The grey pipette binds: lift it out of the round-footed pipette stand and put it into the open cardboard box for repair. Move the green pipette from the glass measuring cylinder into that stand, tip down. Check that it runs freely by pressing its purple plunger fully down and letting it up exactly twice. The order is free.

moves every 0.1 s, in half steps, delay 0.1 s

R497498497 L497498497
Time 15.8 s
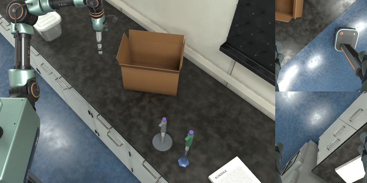C555 R509804294500600500504500600126t500425646i512574647m488574647e434772297 L447729484500600500496500400126t500575645i512426647m488426647e368688484

hold
L501502493497498497500
L508510488494496495500
L514516483490492494500
L521522476485490492500
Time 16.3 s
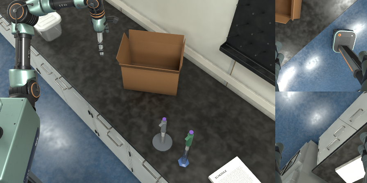C555 R509804293500600500504500600126t500425646i512574647m488574647e434772297 L448731482502600497498497400126t500575645i512426647m488426647e369690484

L528530468479486490500
L534534461472482489500
L540536455468478488500
L545538446462474488500
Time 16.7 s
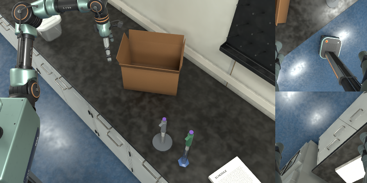C555 R509804294500600500504500600126t500425646i512574647m488574647e434772297 L457738474511597478510477403126t500575645i512426647m488426647e371696489

L548536436457470489500
L551532430451466492500
L552528426443460495500
L553520424436456500500
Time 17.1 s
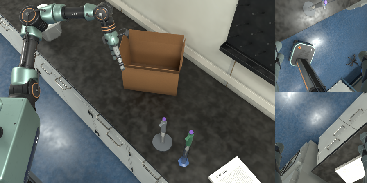C555 R509804294500600500504500600126t500425646i512574647m488574647e434772297 L469746459525583450531444423126t500575645i512426647m488426647e374708494

L553512424429454505500
L553504427424454511500
L553496430418452518500
L553490440412450524500e515592510
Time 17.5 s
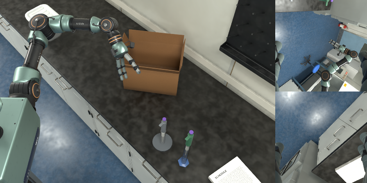C555 R509804294500600500504500600126t500425646i512574647m488574647e434772297 L481747443541551424555420477126t500575645i512426647m488426647e378723497

L551486451407450530500e515610508
L550484464400452538500e510610501
L547488480397456545500
L545492494394460548500
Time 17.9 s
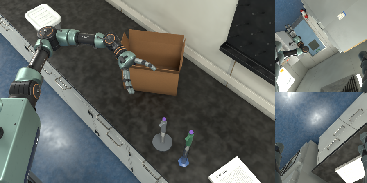C555 R509804294500600500504500600126t500425646i512574647m488574647e434773297 L492743436559513420570441542126t500575645i512426647m488426647e379739498

L542504507391464551500
L538516514389468554500
L534532522387472556500
L529550525386474557500
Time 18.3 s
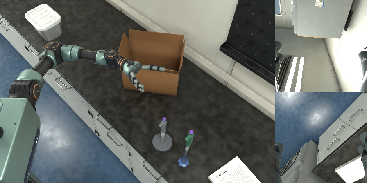C555 R509804294500600500504500600126t500425646i512574647m488574647e434773297 L504746439581481445558532575126t500575645i512426647m488426647e380766492

L523564525386476557500
L514576520387480556500
L507586517390480555500
L502586513398480549500
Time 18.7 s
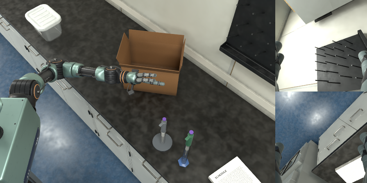C555 R509804294500600500504500600126t500425646i512574647m488574647e434773297 L509762445596485475521595524126t500575645i512426647m488426647e378785482

L499584510405480545500
L498578506413480541500
L494574500419478538500
L490570494424480535500
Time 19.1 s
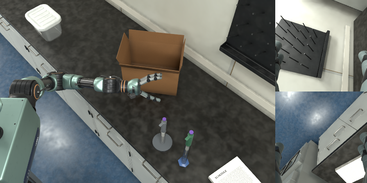C555 R509804294500600500504500600126t500425646i512574647m488574647e434773297 L510780447600506494492591460126t500575645i512426647m488426647e377796472

L486570485429480533500
L485566481435480531500
L483560477440482530500
L481550476448484526500
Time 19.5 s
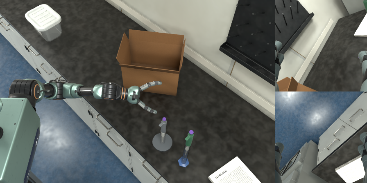C555 R509804293500600500504500600126t500425646i512574647m488574647e434773297 L507796443596527499483558420126t500575645i512426647m488426647e377803463

L480546474452484524500
L481540473457486521500
L484532476466488518500
L484526478471490515500
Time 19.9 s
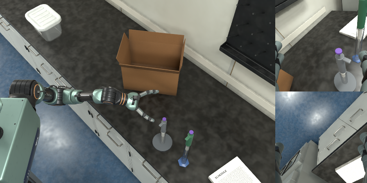C555 R509804293500600500504500600126t500425646i512574647m488574647e434773297 L503805438591542498485527405126t500575645i512426647m488426647e377807457

L486520483478492513500
L489512488484494510500
L492506491489496506500
hold
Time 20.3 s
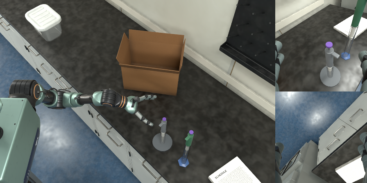C555 R509804293500600500504500600126t500425646i512574647m488574647e434773297 L501809435588548497489514402126t500575645i512426647m488426647e377808454

L496500499
hold
hold
hold
hold
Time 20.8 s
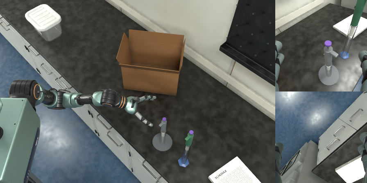C555 R509804293500600500504500600126t500425646i512574647m488574647e434773297 L501809435587549497489513402126t500575645i512426647m488426647e377808454

hold
L496496499
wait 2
L498500496t500499500i500501500m500501500
L498518477498496499500t500491500i500509500m500509500
L497540460495490496500t500488500i500512500m500512500
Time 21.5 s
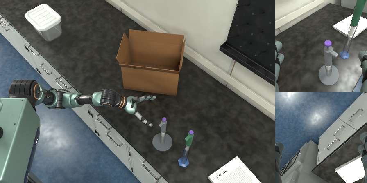C555 R509804294500600500504500600126t500425646i512574647m488574647e434773297 L501810434587548497489513402126t500574646i512427647m488427647e376810450

L493564459490480494500t500489500i500511500m500511500
L494580471484472491500t500492500i500511500m500511500
L505590486484472491500t500493500i500511500m500511500
L522584496488478492500t500494500i500511500m500511500
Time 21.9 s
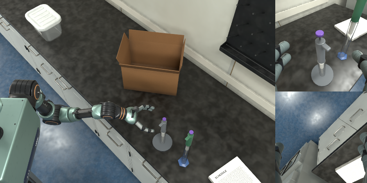C555 R509804293500600500504500600126t500425646i512574647m488574647e434773297 L501824427589544507505504400102t500561646i512442647m488442647e371816429

L549566505494488495500t500494500i500511500m500511500
L566550510t500494500i500511500m500511500
L562528511t500493500i500511500m500511500
L544514507t500492500i500511500m500511500
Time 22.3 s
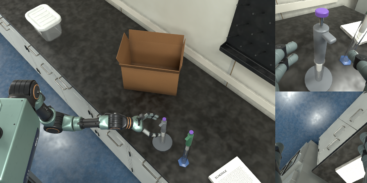C555 R509804293500600500504500600126t500425646i512574647m488574647e434773297 L512838429590542512513500401082t500554646i512455647m488455647e381815425

L521502503t500491500i500512500m500512500
Lt500491500i500511500m500511500
Lt500491500i500505500m500505500
L497498500t500491500i500504500m500504500
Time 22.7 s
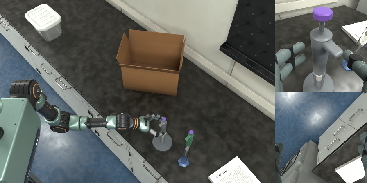C555 R509804293500600500504500600126t500425646i512574647m488574647e434773297 L517839429590542512513500401059t500544646i512467647m488468647e384815425

Lt500489500
Lt500496499i500505499m500505499
Lt500488497i500511497m500511497
Lt500493500i500508500m500508500
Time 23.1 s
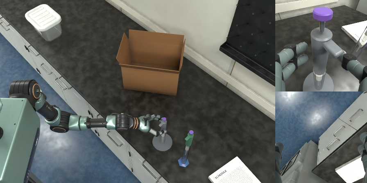C555 R509804293500600500504500600126t500425646i512574647m488574647e434773297 L517839429590542512513500401046t500534646i512471647m488471647e384815425

Lt500488500i500511500m500511500
Lt500490501i500509501m500509501
Lt500489500i500504500m500504500
Lt500501500m500499500
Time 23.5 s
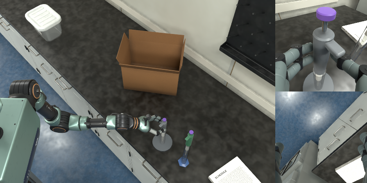C555 R509804293500600500504500600126t500425646i512574647m488574647e434773297 L517839429590542512513500401024t500523646i512482647m488481647e384815425

Lt500497499i500503499m500503499
Lt500494497i500507497m500508497
Lt500490496i500508497m500509497
L497482500
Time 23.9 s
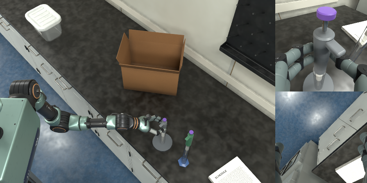C555 R509804293500600500504500600126t500425646i512574647m488574647e434773297 L517839429590542512513500401023t500522645i512482646m488482646e384815425

L497456500t500490497i500507498
L498424499
L498400499
L497388500
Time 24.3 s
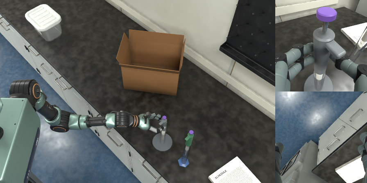C555 R509804293500600500504500600126t500425646i512574647m488574647e434773297 L517829429590542512513500401022t500521645i512482646m488482646e385814426

L497382500
L500382500
L500384500
L500390518503496500500
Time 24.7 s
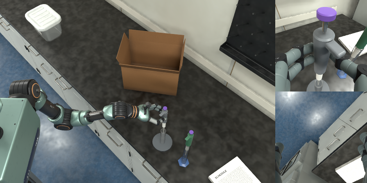C555 R509804293500600500504500600126t500425646i512574647m488574647e434773297 L517804429590542512513500401022t500521645i512482646m488482646e393812428

L501396551506488500500
L504408583510482501500
L505418603513480498500
L505424613514480496500
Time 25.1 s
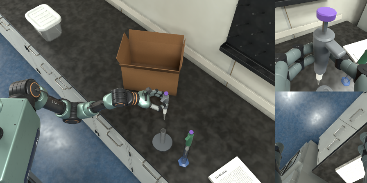C555 R509804293500600500504500600126t500425646i512574647m488574647e434773297 L518784442588542522521506402022t500521645i512482646m488482646e403805441

L503426615514478496500
L502428610513476498500
L502428610511476496500
L499434613511476496500
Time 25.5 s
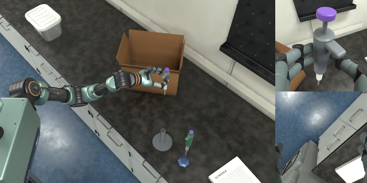C555 R509804294500600500504500600126t500425646i512574647m488574647e434773297 L519769467584537539537514408022t500521645i512482646m488482646e408794457

L495442621508476499500
L493460624504476501500
L490478630500474503500
L489504625496474505500
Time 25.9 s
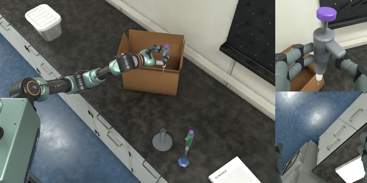C555 R509804293500600500504500600126t500425646i512574647m488574647e434773297 L519759493576535555552518417022t500521645i512482646m488482646e409783469

L484522619492476506500
L484534597492480506500
L485532569493484505500
L490522539496490502500
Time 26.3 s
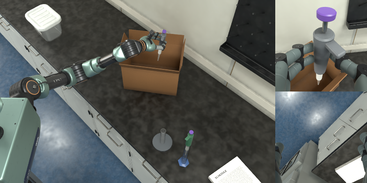C555 R509804294500600500504500600126t500425646i512574647m488574647e434773297 L516765517564541564564516425022t500521645i512482646m488482646e408778475

L494506513
hold
L494496495
hold
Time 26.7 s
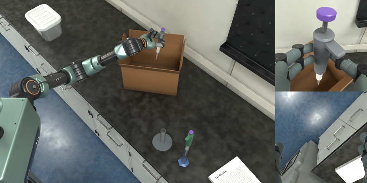C555 R509804294500600500504500600126t500425646i512574647m488574647e434773297 L516767521562543566566516427022t500521645i512482646m488482646e408777475

hold
hold
hold
L497496495
hold
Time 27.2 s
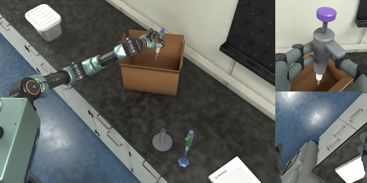C555 R509804294500600500504500600126t500425646i512574647m488574647e434773297 L515767521562543566566516427022t500521645i512482646m488482646e408777475

hold
hold
L492512515496496502500
L488530535493492502500
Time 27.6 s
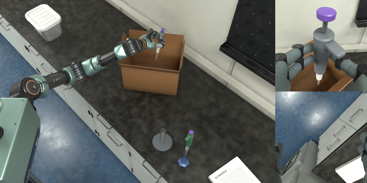C555 R509804293500600500504500600126t500425646i512574647m488574647e434773297 L515768522561544566567515427022t500521645i512482646m488482646e408777475

L481550558487486502500
L475568574485482502500
L469576581483478501500
L464578580483478501500
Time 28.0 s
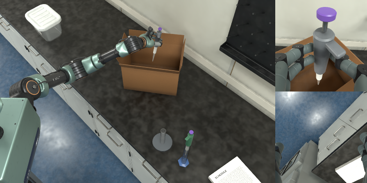C555 R509804294500600500504500600126t500425646i512574647m488574647e434773297 L511782537552552568575509435022t500521645i512482646m488482646e406776477

L459580581482478500500
L456578578482480500500
L450578573483478498500
L447578570484478497500
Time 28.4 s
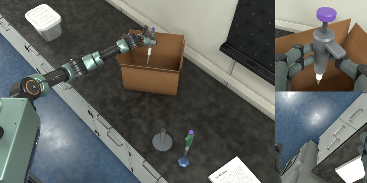C555 R509804294500600500504500600126t500425646i512574647m488574647e434773297 L502800554542561568585501447022t500521645i512482646m488482646e407773478

L442576566486480495500
L440570559487480497500
L450552542490484496500
L463536524493488496500
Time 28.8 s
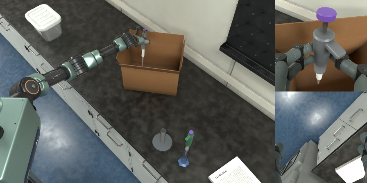C555 R509804294500600500504500600126t500425646i512574647m488574647e434773297 L491816568534567566591494460022t500521645i512482646m488482646e408771479

L479514508
hold
hold
hold
hold
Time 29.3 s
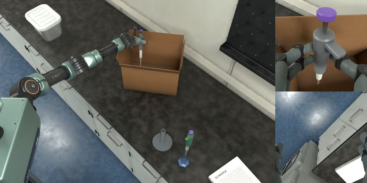C555 R509804294500600500504500600126t500425646i512574647m488574647e434773297 L489819569533567566592492462022t500521645i512482646m488482646e408770479

hold
L495494496
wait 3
R497502497 L495498496
R497514497e502510501 L495510496e507510498
R496530499e502528501 L495526496e505528497
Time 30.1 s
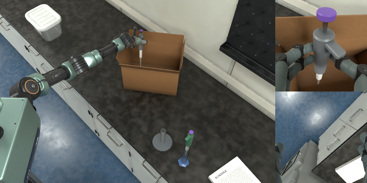C555 R510805294500600500504500600126t500425646i512574647m488574647e434774297 L489819569533567566592493462022t500521645i512482646m488482646e408771479

R496544499e502540501 L495540496e508540497
R498552499e500542500 L498550496e511540494
R497548497e500540500 L498546496e510540495
R497542497e503538500 L495540496e508540497
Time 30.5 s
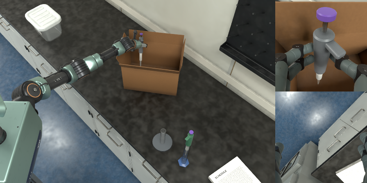C555 R509813294500600500504500600126t500425646i512574647m488574647e434781297 L489828569533567566592492462022t500521645i512482646m488482646e409778479

R495538496e503538500 L495534496e504540498
R495538496e503538500 L495534496e504540498
R497540497e503538500 L495536496e504542498
R498536499e504536501 L495536496e504542498
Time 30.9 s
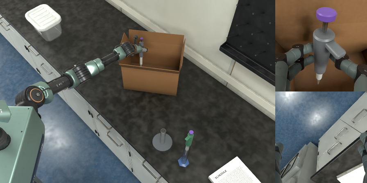C555 R509824294500600500504500600126t500425646i512574647m488574647e434793297 L489838569533567566592492462022t500521645i512482646m488482646e409789479

R498528499e504532501 L495526496e502540501
L495510496e502522501
hold
hold
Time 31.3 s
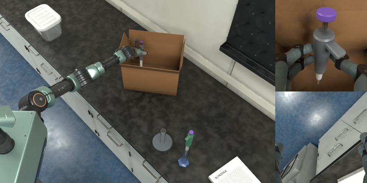C555 R510829294500600500504500600126t500425646i512574647m488574647e434797297 L489843569533567566592493462022t500521645i512482646m488482646e408795479

hold
hold
Lt500492498i500506499m500506499
L497494495t500497499i500502499m500502499
